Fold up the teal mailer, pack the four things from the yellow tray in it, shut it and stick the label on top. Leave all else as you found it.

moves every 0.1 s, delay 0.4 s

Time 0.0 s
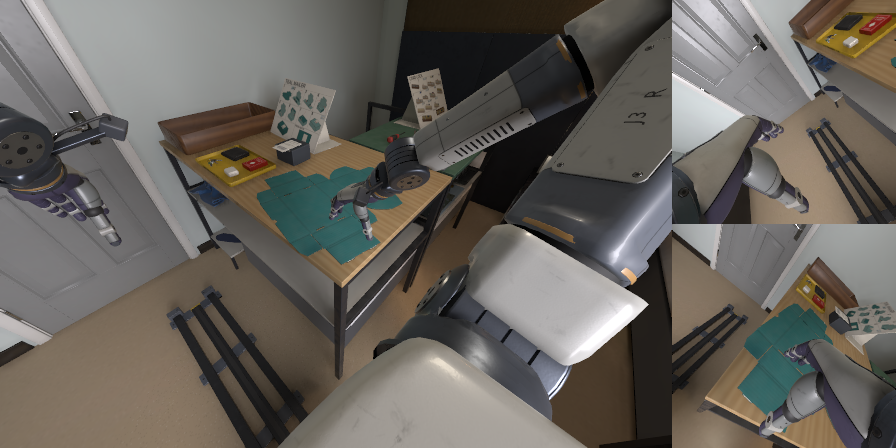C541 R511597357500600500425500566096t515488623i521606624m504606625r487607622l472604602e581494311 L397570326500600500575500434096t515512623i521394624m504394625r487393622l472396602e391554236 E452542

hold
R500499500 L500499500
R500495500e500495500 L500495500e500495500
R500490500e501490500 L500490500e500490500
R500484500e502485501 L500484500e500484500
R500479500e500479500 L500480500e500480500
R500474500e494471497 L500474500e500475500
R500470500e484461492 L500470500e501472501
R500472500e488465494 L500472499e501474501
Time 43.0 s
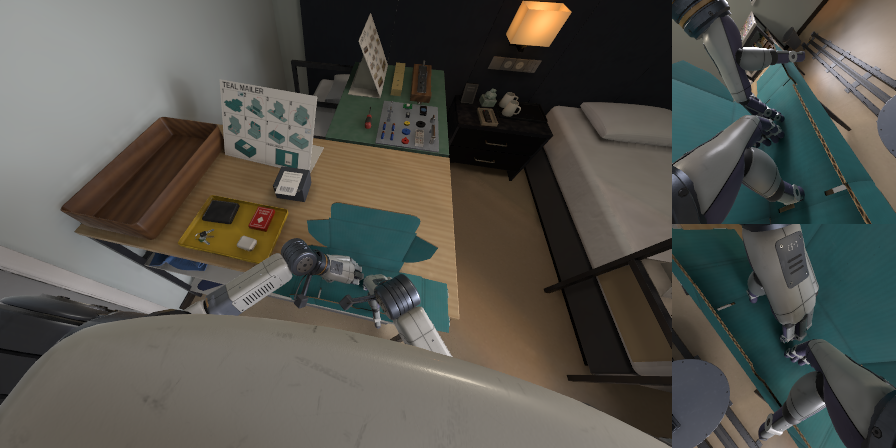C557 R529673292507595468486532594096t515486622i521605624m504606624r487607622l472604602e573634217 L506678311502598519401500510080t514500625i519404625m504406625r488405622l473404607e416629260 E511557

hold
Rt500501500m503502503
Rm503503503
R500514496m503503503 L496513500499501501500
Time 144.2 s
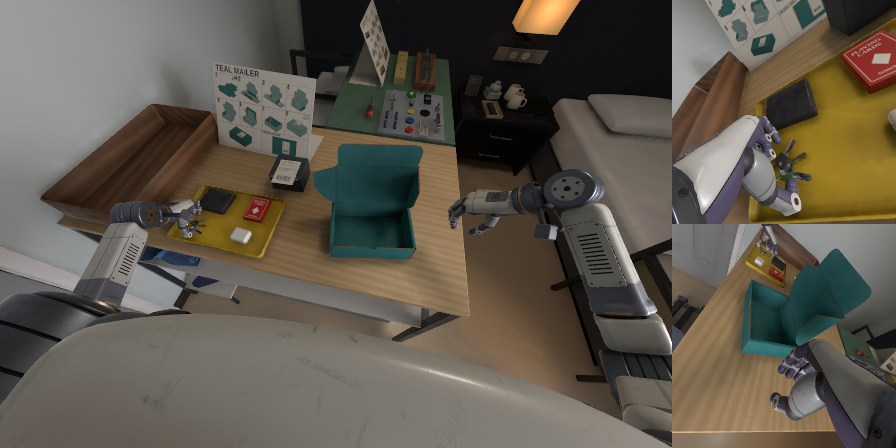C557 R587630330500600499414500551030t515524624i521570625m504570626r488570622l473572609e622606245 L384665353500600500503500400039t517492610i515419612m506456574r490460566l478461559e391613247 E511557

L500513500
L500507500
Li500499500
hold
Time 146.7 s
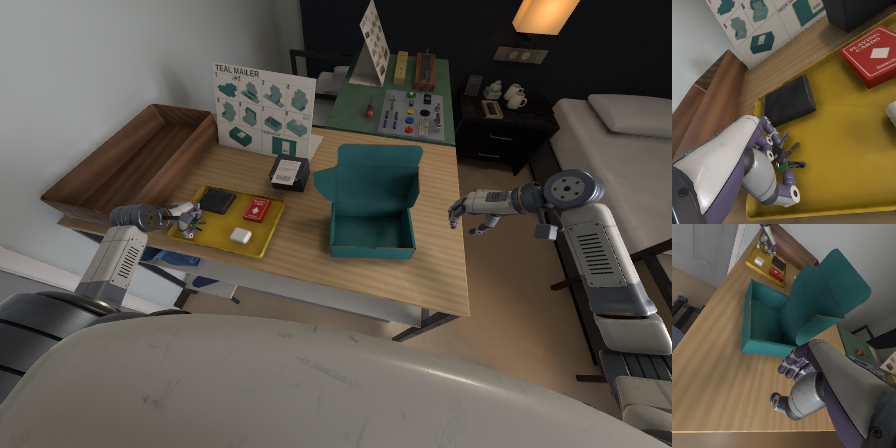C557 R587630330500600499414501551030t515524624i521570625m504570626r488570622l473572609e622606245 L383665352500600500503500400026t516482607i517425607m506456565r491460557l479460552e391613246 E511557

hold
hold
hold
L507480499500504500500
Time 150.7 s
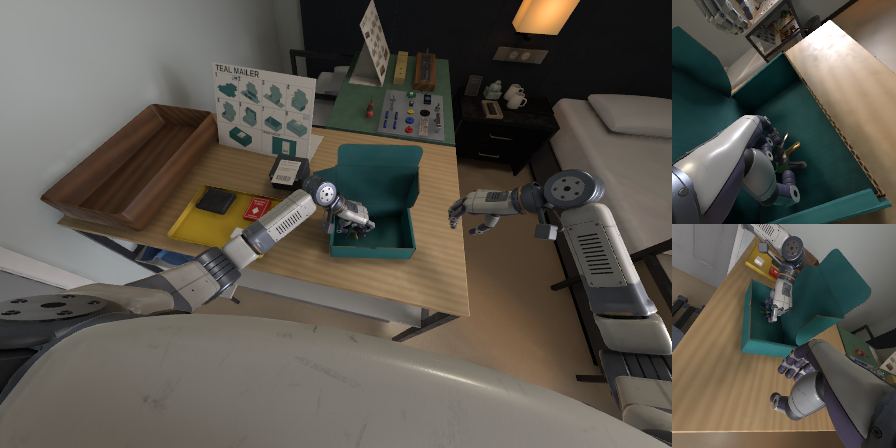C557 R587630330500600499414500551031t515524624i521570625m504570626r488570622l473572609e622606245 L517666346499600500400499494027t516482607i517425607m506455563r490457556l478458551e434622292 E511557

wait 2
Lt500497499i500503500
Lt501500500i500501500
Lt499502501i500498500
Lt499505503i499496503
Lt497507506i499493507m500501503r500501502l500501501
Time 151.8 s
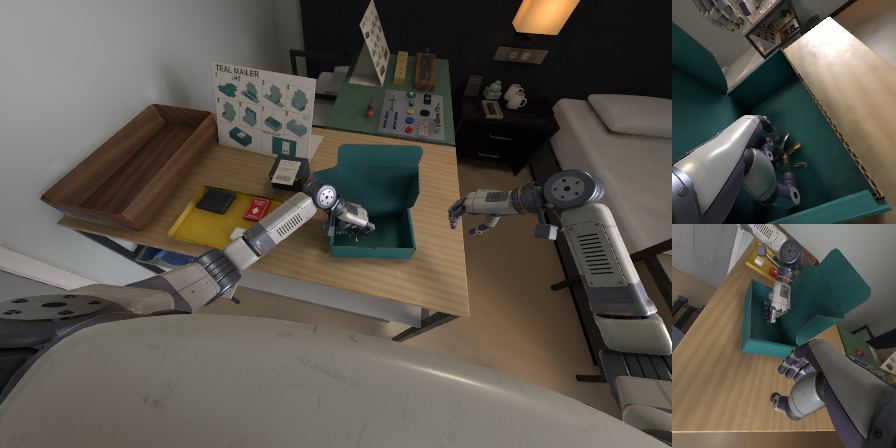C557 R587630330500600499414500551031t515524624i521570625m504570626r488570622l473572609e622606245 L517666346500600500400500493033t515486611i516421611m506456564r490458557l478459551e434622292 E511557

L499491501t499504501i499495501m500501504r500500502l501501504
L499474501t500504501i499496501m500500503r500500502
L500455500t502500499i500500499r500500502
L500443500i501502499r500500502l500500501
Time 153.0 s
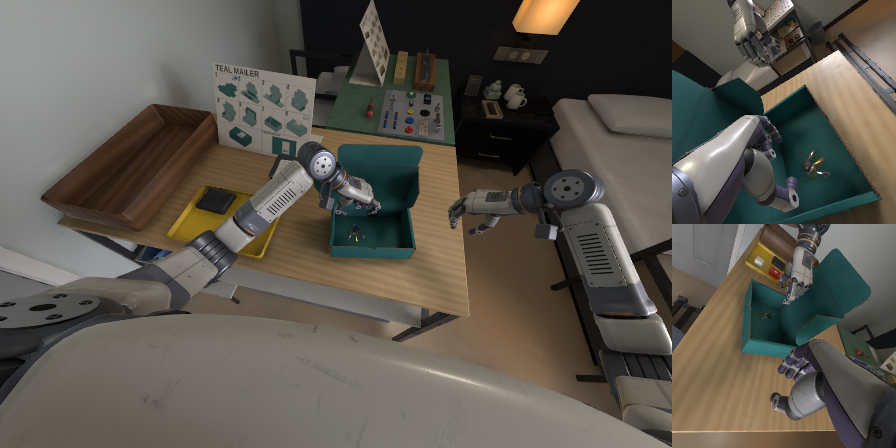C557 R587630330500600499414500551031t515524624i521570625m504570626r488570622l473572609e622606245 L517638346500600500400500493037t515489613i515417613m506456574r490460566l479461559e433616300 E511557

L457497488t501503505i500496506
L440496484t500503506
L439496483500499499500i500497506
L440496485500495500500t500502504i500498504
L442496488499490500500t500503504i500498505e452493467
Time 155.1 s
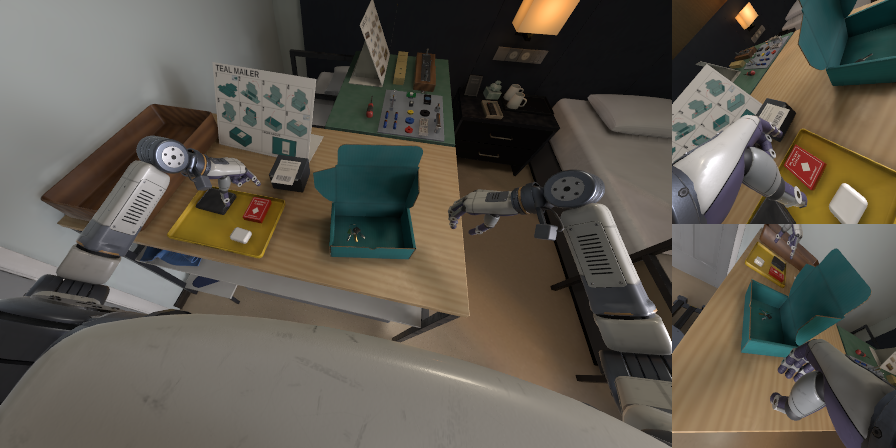C557 R587630330500600499414500551031t515524624i521570625m504570626r488570622l473572609e622606245 L428631362501600499437500422065t515508624i515398625m506456574r490460566l479461559e385602271 E511557

L456496523501483501500
L468497517500487501500
L483498509t501501500
L493500503
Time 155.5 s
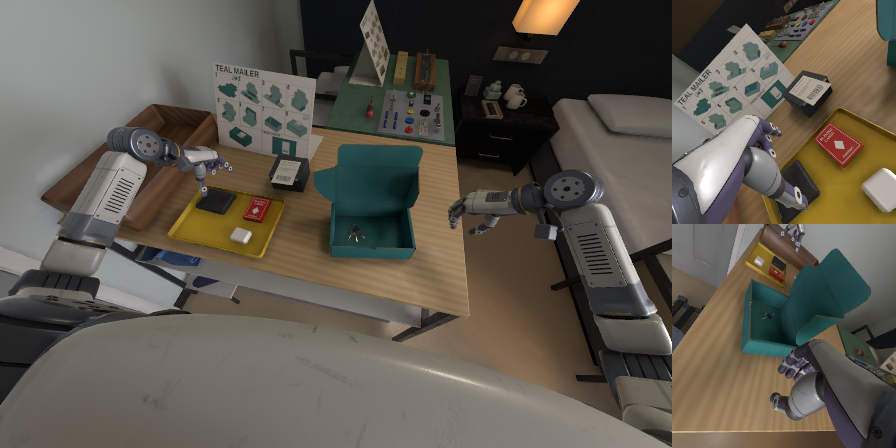C557 R587630330500600499414500551031t515524624i521570625m504570626r488570622l473572609e622606245 L407629372500600499459500409069t514510623i515396624m506456574r490460566l479461559e383599273 E511557

L499500500
L500500500500500500500
hold
hold
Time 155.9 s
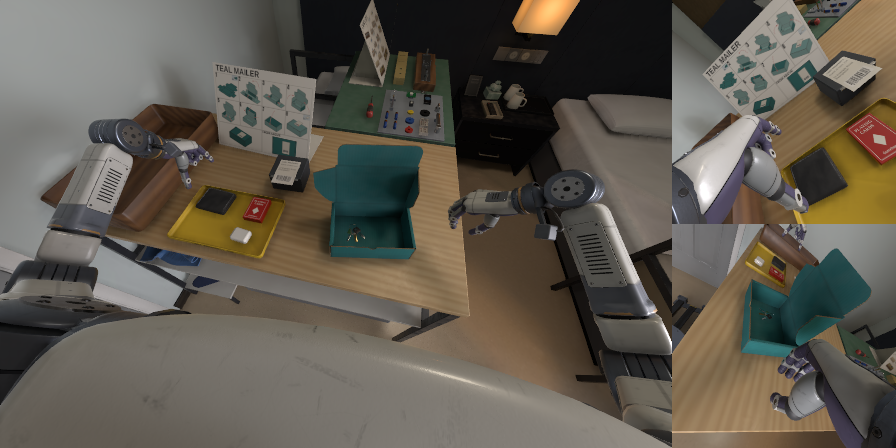C557 R587630330500600499414501551031t515524624i521570625m504570626r488570622l473572609e622606245 L396628378500600499473499404072t515512623i515395624m506456574r490460566l479461559e383597276 E511557

Lm500500501
Li502499500m499499511r500501505l500500501
Li504499500m498491531r499499524l501502514
Li505500500m498463547r496474550l499490538
Li504500501m498441539r497442550l494458547
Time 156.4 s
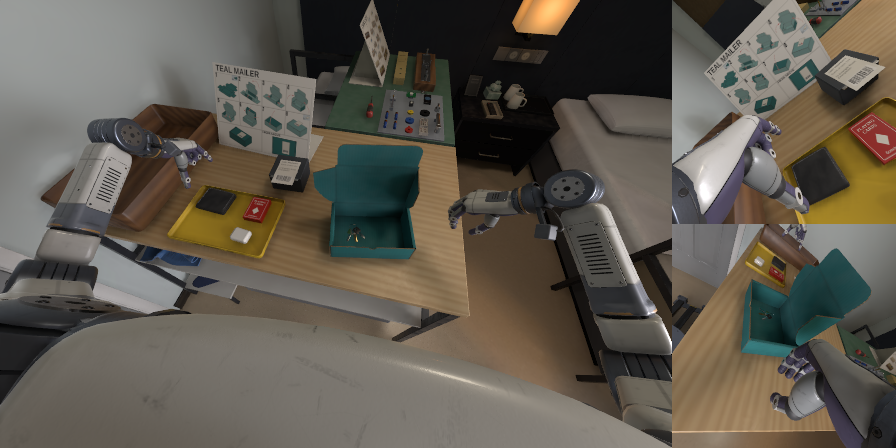C557 R587630330500600499414500551031t515524624i521570625m504570626r488570622l473572609e622606245 L396628378500600499473499404072t515513623i515395624m506456574r490460566l479461559e383597276 E511557

Lm499447520r498440531l492438530
Lm501473503r500456507l494448508
Lm501489499r501483498l498471494
Lr500491498l500489495
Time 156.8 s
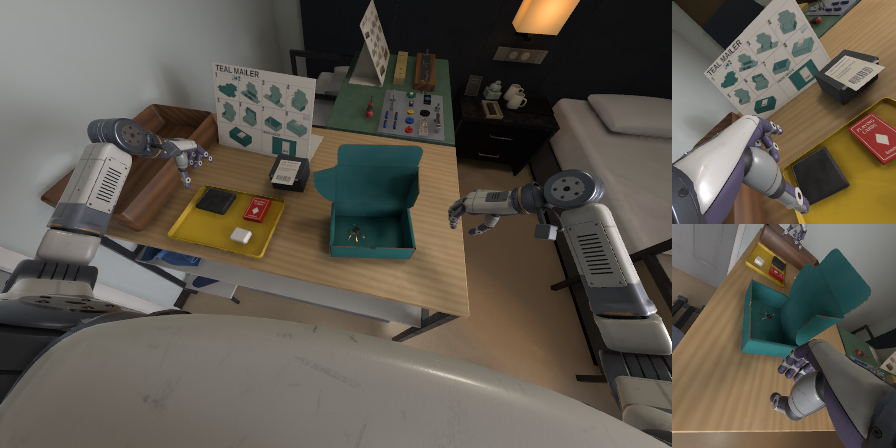C557 R587630330500600499414500551031t515524624i521570625m504570626r488570622l473572609e622606245 L396628378500600499473499404087t515513623i520396625m504425622r487439615l478453597e383597276 E511557

L499511496r500496499l500495497
L496530491l500497498
L494548485
L492555483
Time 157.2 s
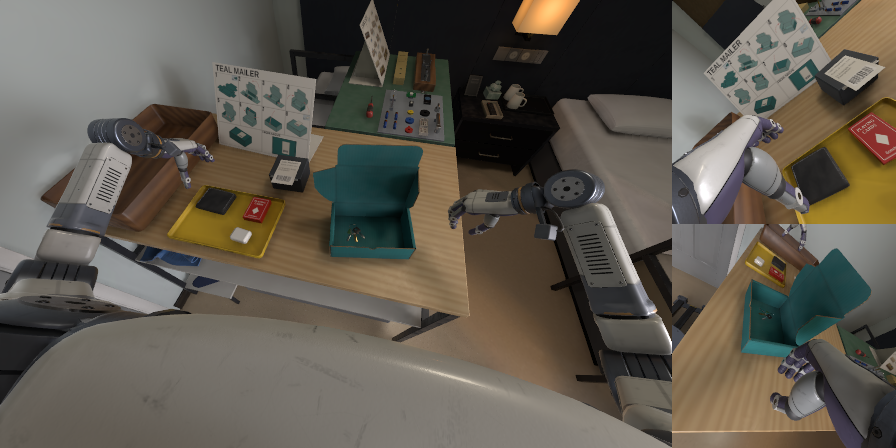C557 R587630330500600499414500551031t515524624i521570625m504570626r488570622l473572609e622606245 L396628378500600499473500404096t515512623i521394624m504395625r487396622l472399604e383597276 E511557

L493553484
L494547486
L496536491
L498525495
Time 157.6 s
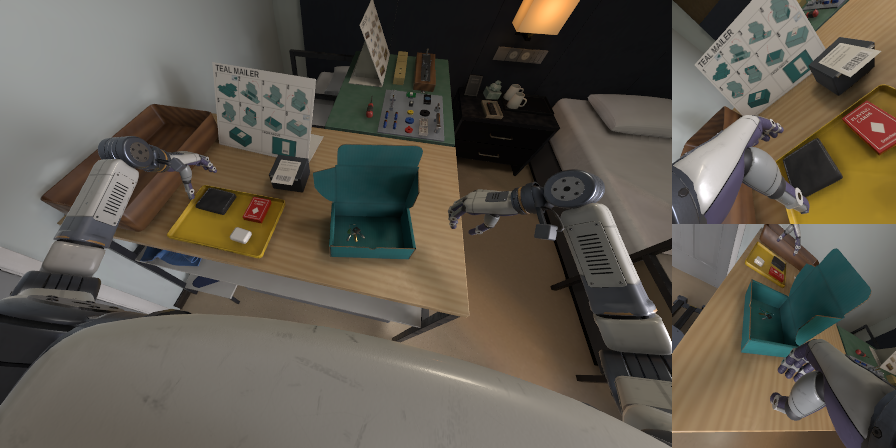C557 R587630330500600499414500551031t515524624i521570625m504570626r488570622l473572609e622606245 L394645373500600499473499404096t515513623i521394624m504394625r487393621l472399604e385602270 E511557

L499515497
L498507493500501500500
L497503490
L496502487
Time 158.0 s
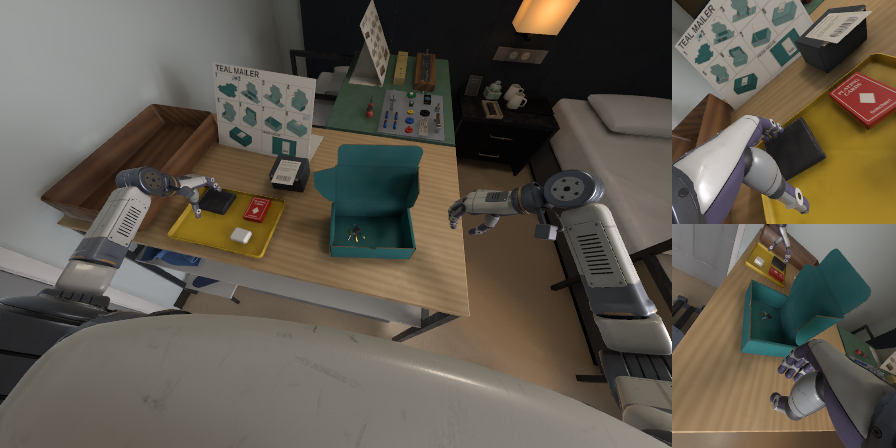C557 R587630330500600499414500551031t515524624i521570625m504570626r488570622l473572609e622606245 L392658369500600499473499404096t515513623i521394624m504394625r487393621l472399604e387606265 E511557

L497502487m499503501
L497501487m499504501
L498497491
L499489498m500505501e498499499
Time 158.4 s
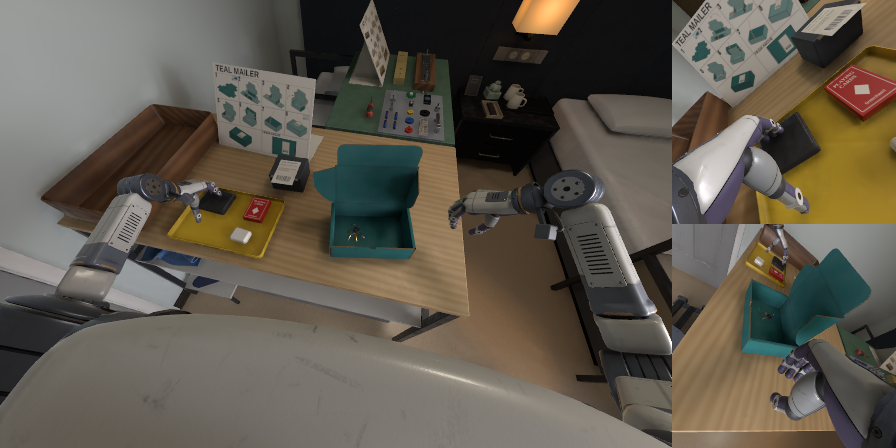C557 R587630330500600499414500551031t515524624i521570625m504570626r488570622l473572609e622606245 L391659366500600500472500404096t515513623i521394624m504391625r487393621l472399604e386607263 E511557

R500500500 L502481509e499497509
L506475520m501500500
L507478522m500498500
L505484518
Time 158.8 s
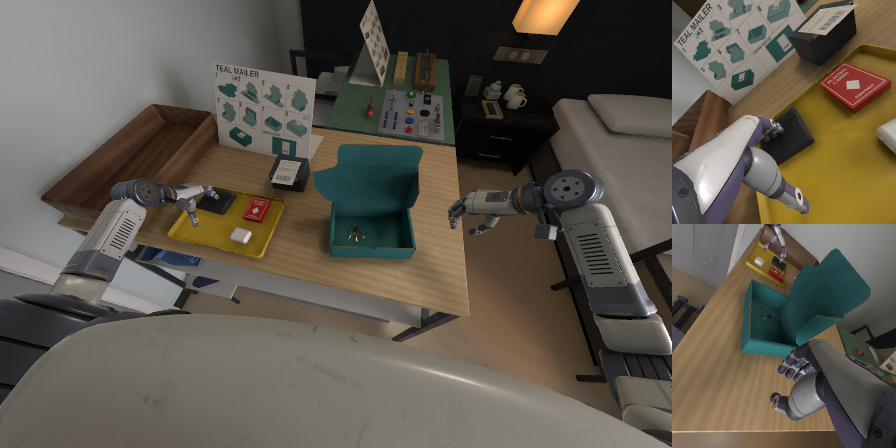C557 R587630330500600499414500551031t515524624i521570625m504570626r488570622l473572609e622606245 L391656363500600500473500404096t515513623i521394624m504395625r487393621l472399604e385606259 E511557

L503492510m500499500
L501496504
hold
hold
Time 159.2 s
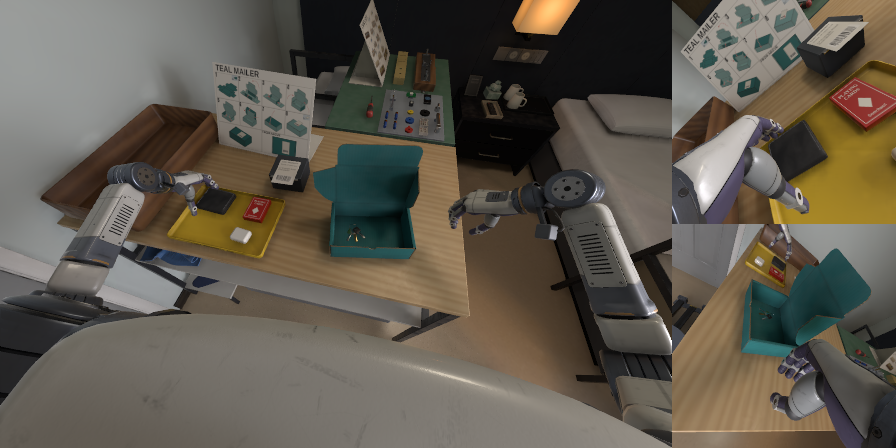C557 R587630330500600499414501551031t515524624i521570625m504570626r488570622l473572609e622606245 L393649370500600499472499404096t515513623i521394624m504394626r487393621l472398604e385604266 E511557

hold
L505513507t500499500i500502501r500502500l500498499
L508524512i500503501r500503500l500499499
L509528513t500495502i500505502m500501500r500502500
L505520509t500498501i500501501m500502500
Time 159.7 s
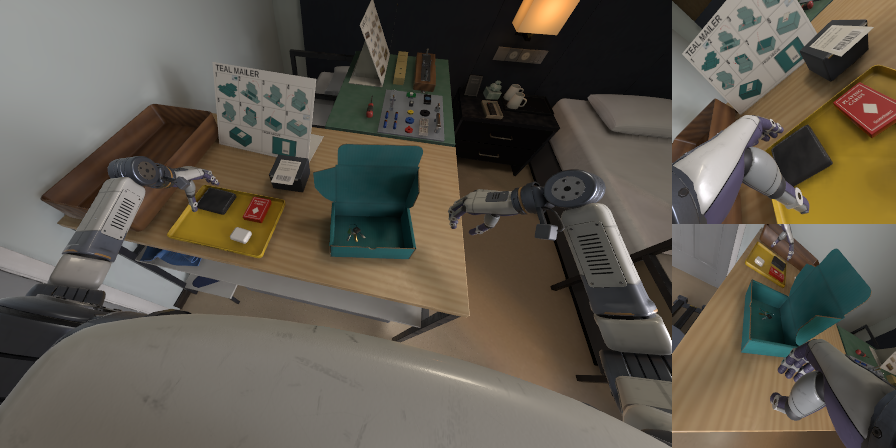C557 R587630330500600499414500551031t515524624i521570625m504570626r488570622l473572609e622606245 L393648371500600499472499404096t515513623i521394624m504394626r487393621l472398604e385604267 E511557

L502514503
L500509500
L499506495
L498505493m500501500
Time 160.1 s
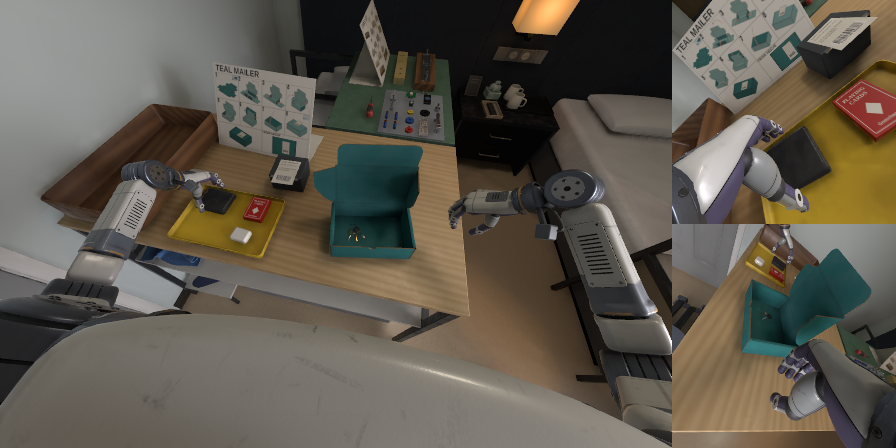C557 R587630330500600499414501551031t515524624i521570625m504570626r488570622l473572609e622606245 L395656375500600499472499404096t515510624i521397625m504394626r487396621l472398603e390607271 E511557

L498506491
L497508491
L497509491i501498499
L498506494
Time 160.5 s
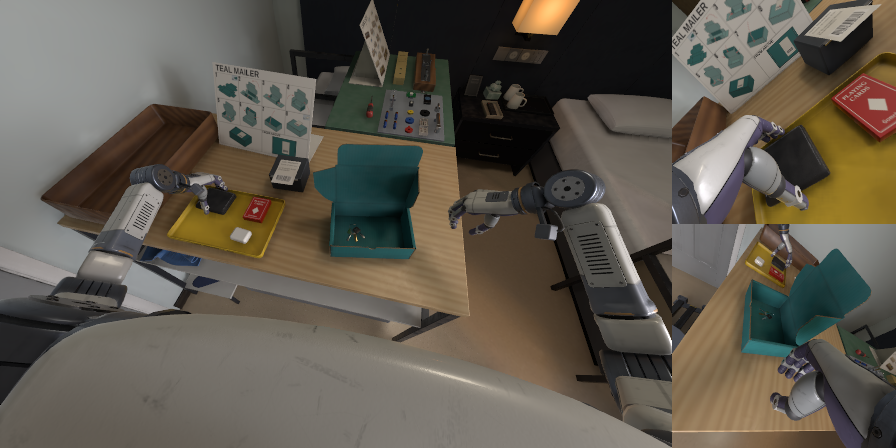C557 R587630330500600499414500551031t515524624i521570625m504570626r488570622l473572609e622606245 L395659375500600500472500404096t515510624i521398625m504394625r487396621l472397603e390608271 E511557

L499504495
hold
Li500497499
hold
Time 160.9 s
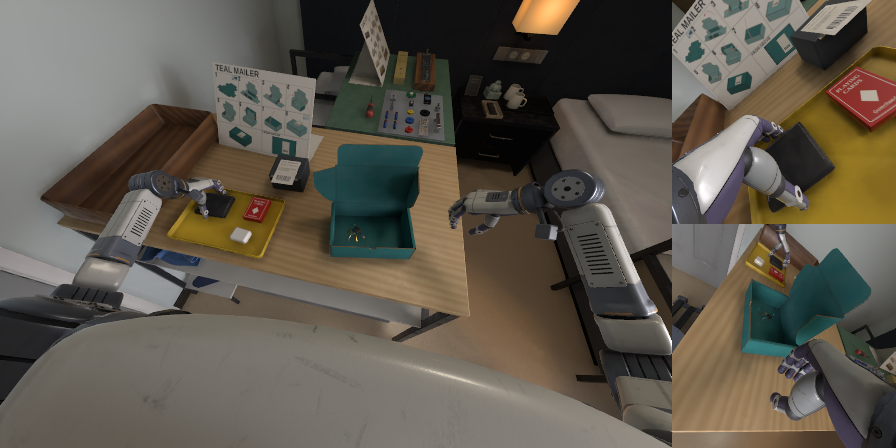C557 R587630330500600499414500551031t515524624i521570625m504570626r488570622l473572609e622606245 L395662371500600500472500404096t515510624i521398626m504396625r487396621l472397603e390608268 E511557

Li500496499
Lt499500500
Lt499494501i500503500m500505500r500506500l500501501
Li500506501
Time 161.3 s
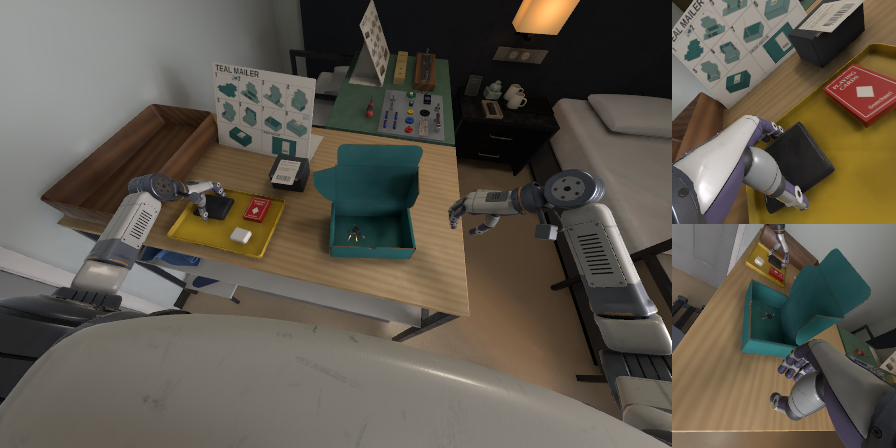C557 R587630330500600499414500551031t515524624i521570625m504570626r488570622l473572609e622606245 L394662371500600499472500404096t515510624i521397625m504396625r487396621l472397603e389609267 E511557

Li500507501m500505500
Lt500501500i500501500m500505500r500506500
Lm500505500r500506500l500501501
Lt500498500i500501500m500499500r500504500l500503502
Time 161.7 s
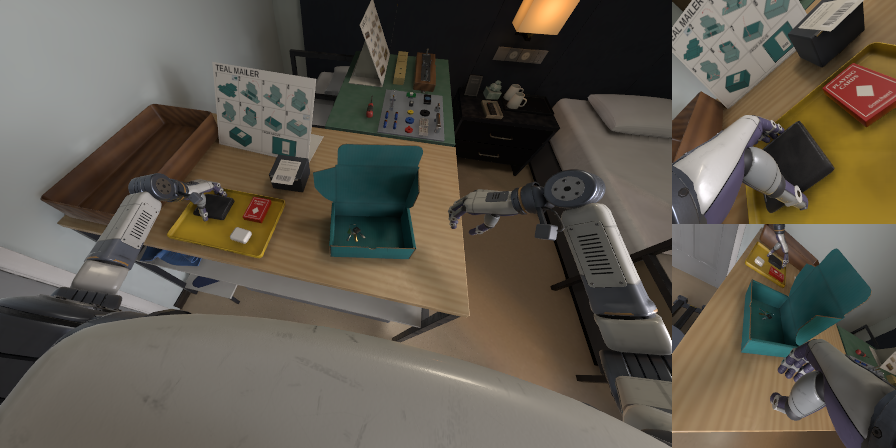C557 R587630330500600499414500551031t515524624i521570625m504570626r488570622l473572609e622606245 L394662371500600499472499404091t515506624i521399625m504400625r487401621l472398604e389609267 E511557

Lt500487502i500506501m500499500r500501500l500507503
Lt500478503i500510502m500502500r500502500
Lt500475502i499513502m500506500r500505501
Lt501478502m500507500
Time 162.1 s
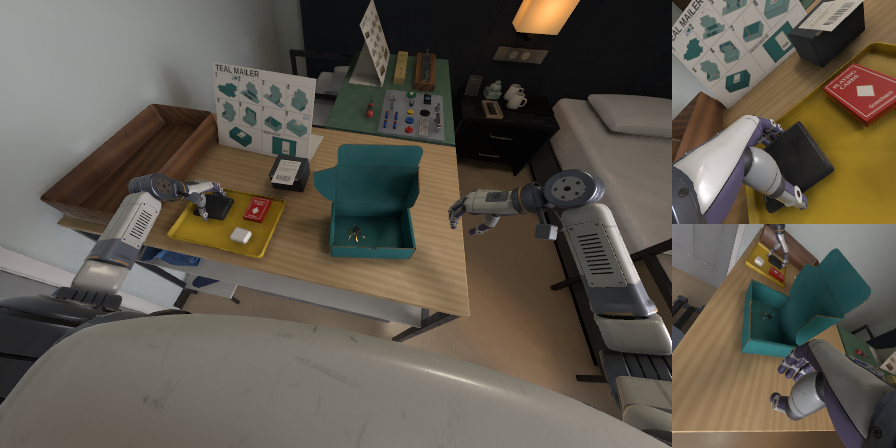C557 R587630330500600499414500551031t515524624i521570625m504570626r488570622l473572609e622606245 L394662371500600499472499404092t515509624i521400625m504403625r487405621l472399604e389609267 E511557

Li499514502m500507500r500506501
hold
Lt499480501r501505500
hold
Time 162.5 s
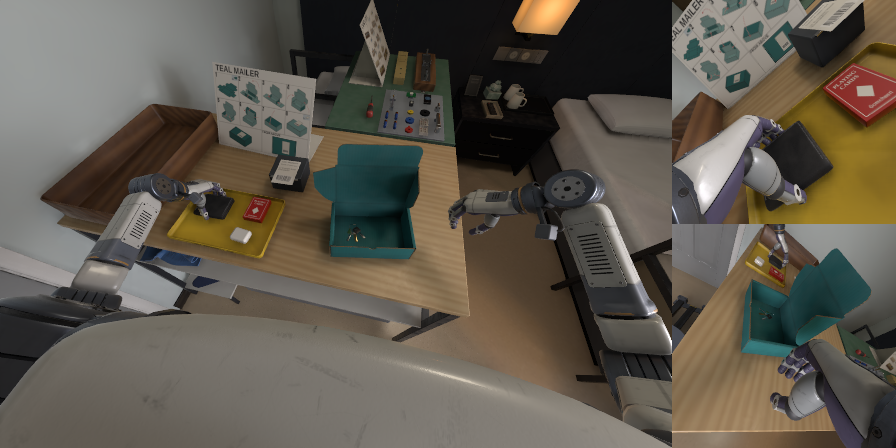C557 R587630330500600499414500551031t515524624i521570625m504570626r488570622l473572609e622606245 L394662371500600499472499404086t515503625i521401625m504403625r487405622l472405607e389609267 E511557

L500493500
L500481500
L502465500
L506453498500502500500
L517453492500506500500
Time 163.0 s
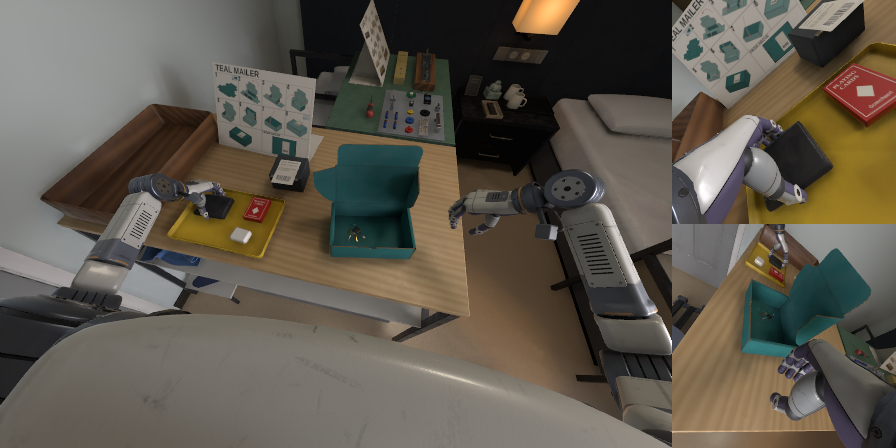C557 R587630330500600499414500551031t515524624i521570625m504570626r488570622l473572609e622606245 L394662371500600499472499404085t516503625i521402626m504404625r487406622l472405607e389608267 E511557

L534466485500512500500
L548482479500516500500
L555490477500517500500
L556493477500517500500
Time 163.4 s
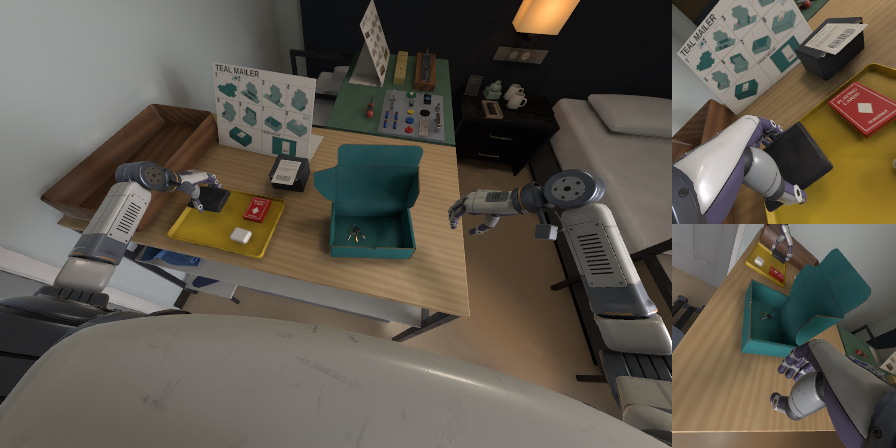C557 R587630330500600499414500551031t515524624i521570625m504570626r488570622l473572609e622606245 L398645369500600500468500405085t515503625i521403626m504404625r487406621l472405607e385604266 E511557

L556495477499517499500
L556495477499518499500
L557495477500518499500
L556494476500518500500e509508506
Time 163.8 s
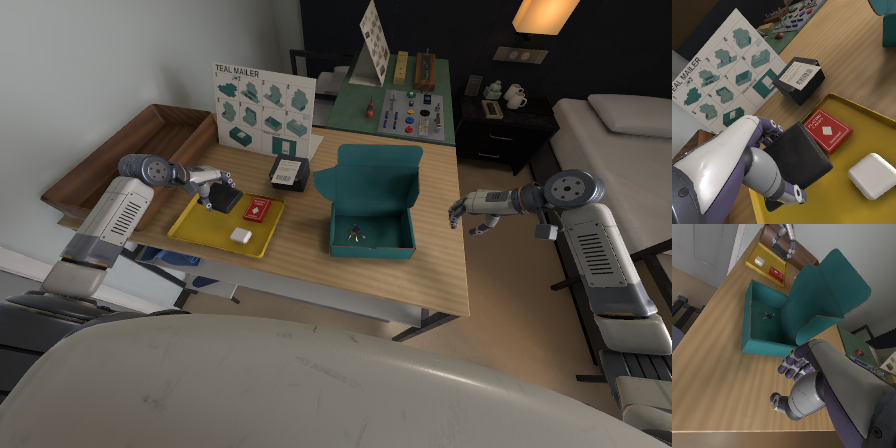C557 R587630330500600499414500551031t515524624i521570625m504570626r488570622l473572609e622606245 L416641362499600500451500413085t515503625i521403626m504404625r487406621l472405607e384603263 E511557

L556495476500517500500
L556494477500517500500
L556495477499517499500t498479501i501512501
L556494477499517499500
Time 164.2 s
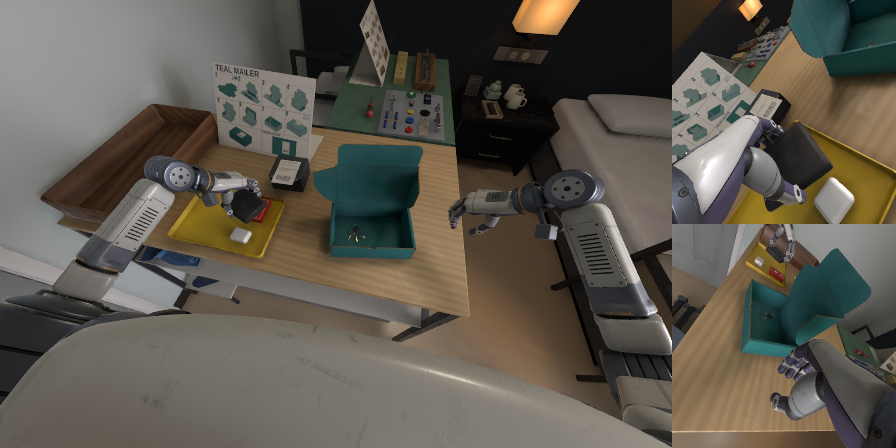C557 R587630330500600499414501551031t515524624i521570625m504570626r488570622l473572609e622606245 L440639352499600500430500429085t515503625i521403626m504404625r487406621l472405607e386605264 E511557

L556494476499518499500
L556494478500517500500
L557495481500517500500e530516523
L559496486500517499500e537516527
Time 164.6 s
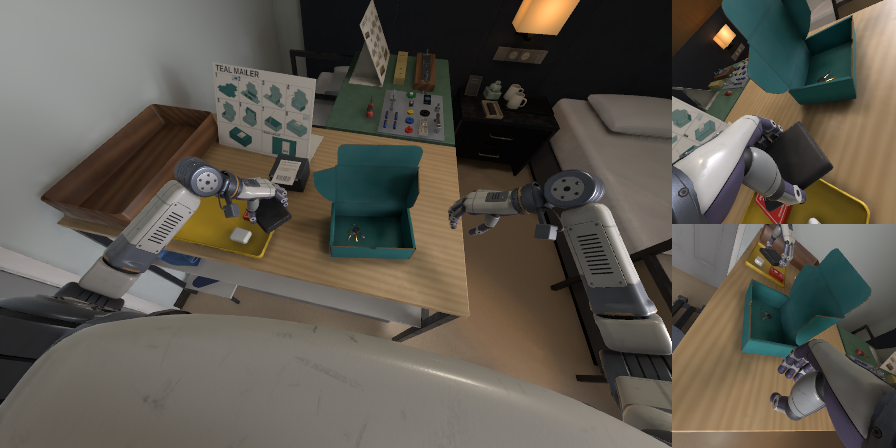C557 R587630330500600499414501551031t515524624i521570625m504570626r488570622l473572609e622606245 L461637344499600500416499446085t514503625i522403625m504404625r488405621l472405607e391609270 E511557

L560497493500518499500t501479502i499511502e543514532
L560497501500517500500e546510535
L561498506500517500500
L561498508500517499500
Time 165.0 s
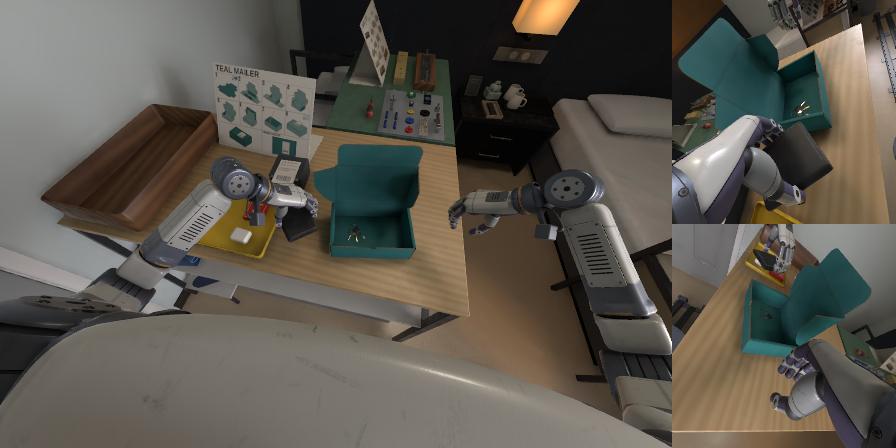C557 R587630330500600499414501551031t515524624i521570625m504570626r488570622l473572609e622606245 L483635337500600500406500467085t514503625i522403625m504404625r488405621l472405607e401614279 E511557

L560498508500518499500
L560498508500516499500
L561498508500512500500
L559503508500507500500
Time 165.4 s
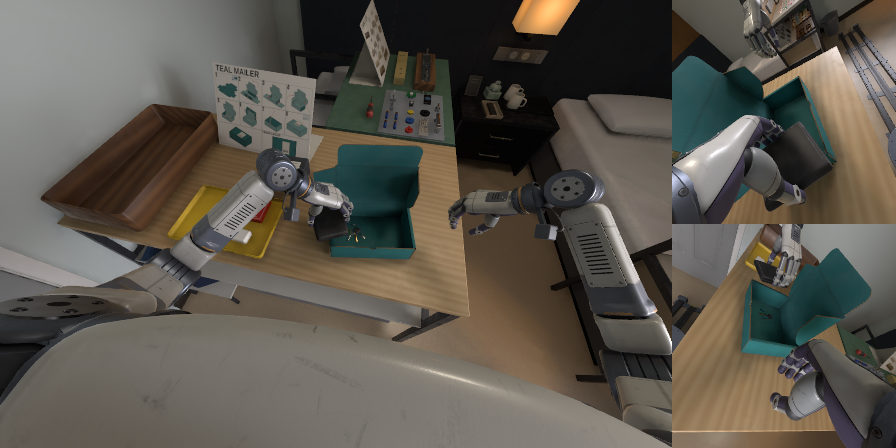C557 R587630330500600499414501551031t515524624i521570625m504570626r488570622l473572609e622606245 L503635339499600500401499486085t515503625i521403626m504404625r488405621l472405607e419617292 E511557

L556511507e544493516
L544526506501501499500e529495509
L526542503e514502498
L510552502
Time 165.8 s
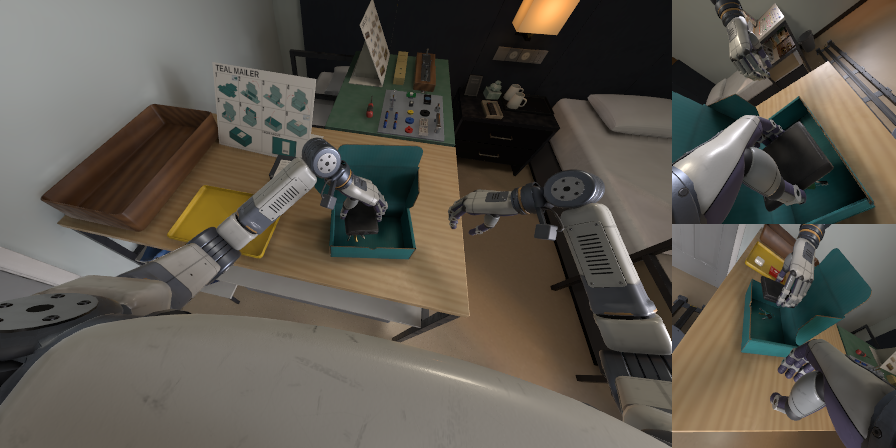C557 R587630330500600499414501551031t515524624i521570625m504570626r488570622l473572609e622606245 L528635343499600499400499504085t515503625i521403626m504404625r488405621l472405607e439614303 E511557

L501553500
L499543500
L499530499
L500518500500500500500
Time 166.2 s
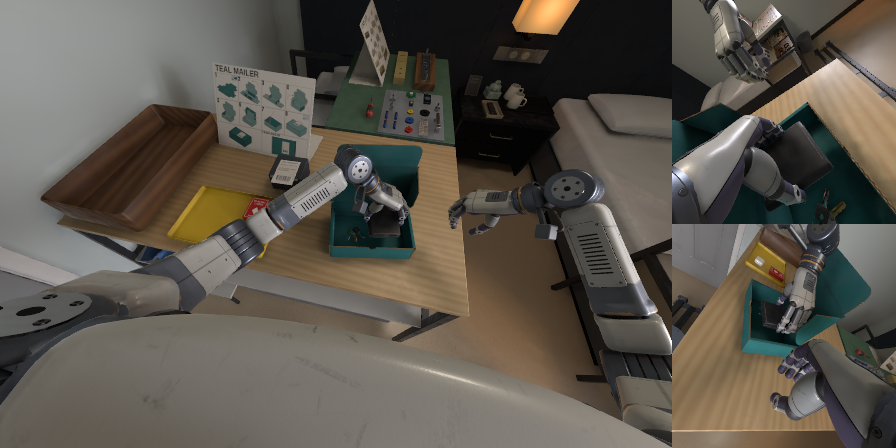C557 R587630330500600499414501551031t515524624i521570625m504570626r488570622l473572609e622606245 L538648344499600500400499504085t515503625i521403626m504404625r488405621l472405607e447614304 E511557

L500510500
L500505500
hold
Lt501480502r499505501
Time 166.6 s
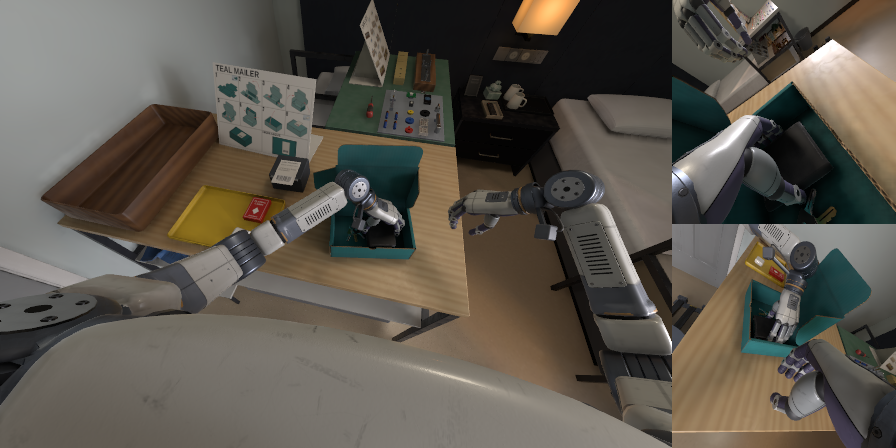C557 R587630330500600499414500551031t515524624i521570625m504570626r488570622l473572609e622606245 L538662344500600500400500504085t515503625i521403626m504404625r488405621l472405607e448617301 E511557

hold
hold
Lt500490501i500506501m500503500r500502500
Lt499500500i501500500m501500500r501500500
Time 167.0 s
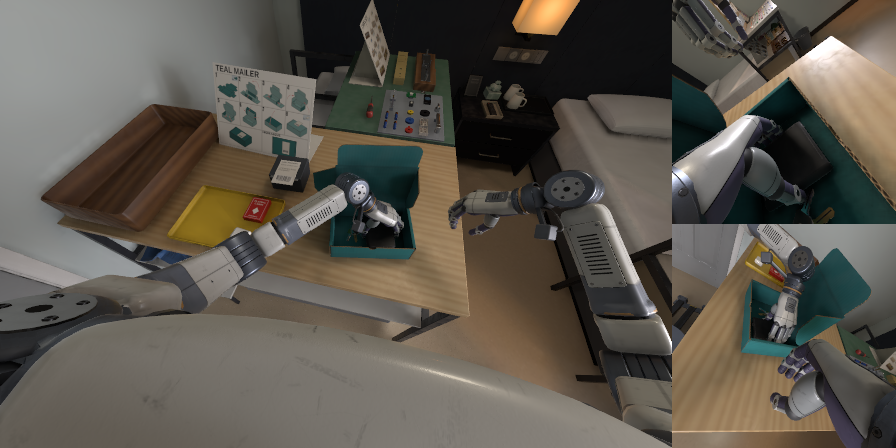C557 R587630330500600499414500551031t515524624i521570625m504570626r488570622l473572609e622606245 L538662344500600500400500504085t515503625i521403626m504404625r487406622l472405607e449618301 E511557

Lt499502500i500498500m500498500r501497500l500498499
Lt499503500m500495500r500495500
L500500500t500505499i500496500m500490500r500489500l500493497
Lt500505499i500494499r500490500l500491495
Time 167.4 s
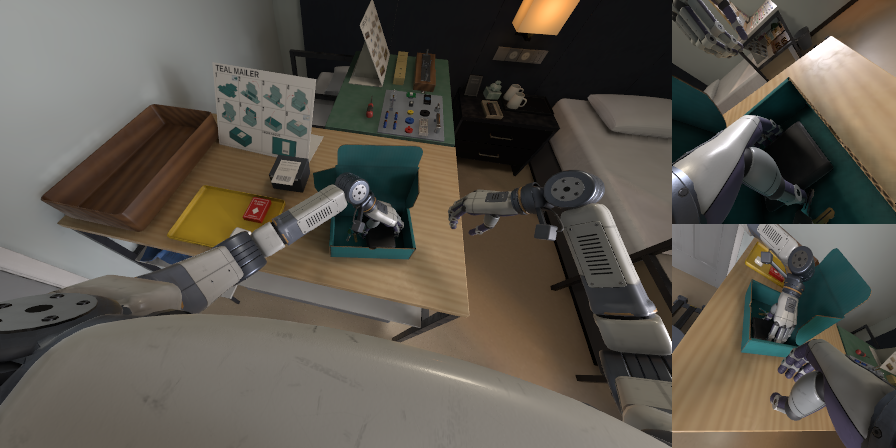C557 R587630330500600499414500551031t515524624i521570625m504570626r488570622l473572609e622606245 L538662344500600500400500504087t515505625i521402626m504404625r487405622l472405607e448618301 E511557

Lt501504499i500494499m500495500l500493497
Li500497499l500496498
L500495500t500501500l500500501
L500486500l500499500
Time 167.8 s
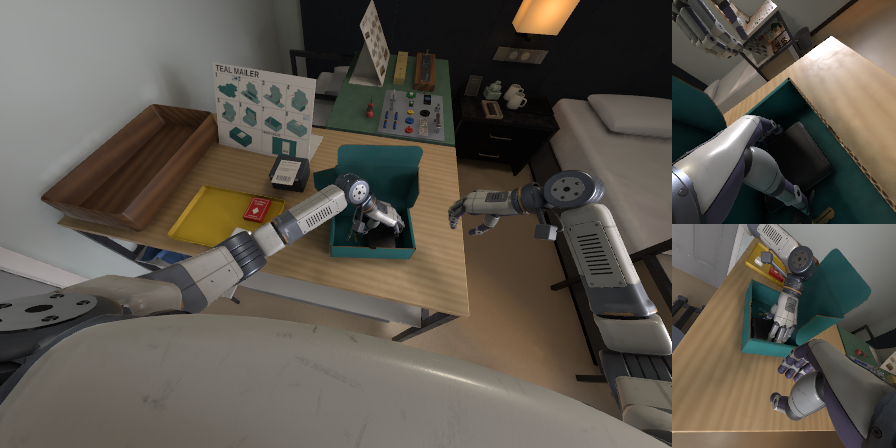C557 R587630330500600499414500551031t515524624i521570625m504570626r488570622l473572609e622606245 L538662344500600500400500504096t515510624i521397625m504395625r487395622l472399604e448618301 E511557

L500470500i500501500
L500455500l500499500
L500447500
L500449501
